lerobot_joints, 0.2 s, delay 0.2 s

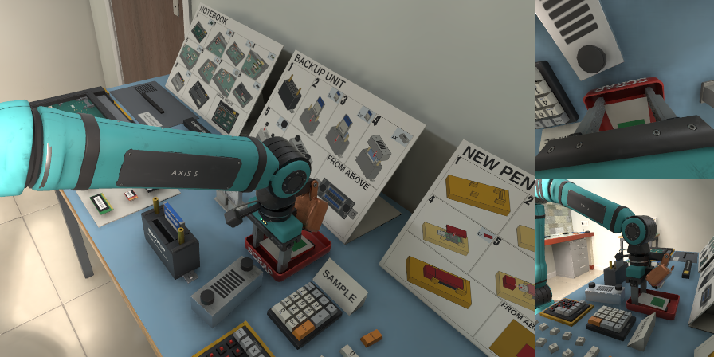R joints 28 12 100 0 67 -7, 679 -331 19, 1 0 -100, 36 93 0, 69. Camera 186 -557 651, 70 35 -63, 50 -86 8
{"j1.pos": 28.2, "j2.pos": 12.4, "j3.pos": 99.8, "j4.pos": 0.2, "j5.pos": 67.3, "j6.pos": -6.9, "grip.pos": 63}

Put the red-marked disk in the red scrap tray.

{"j1.pos": 28.2, "j2.pos": 12.6, "j3.pos": 99.6, "j4.pos": 0.1, "j5.pos": 67.7, "j6.pos": -6.8, "grip.pos": 77}
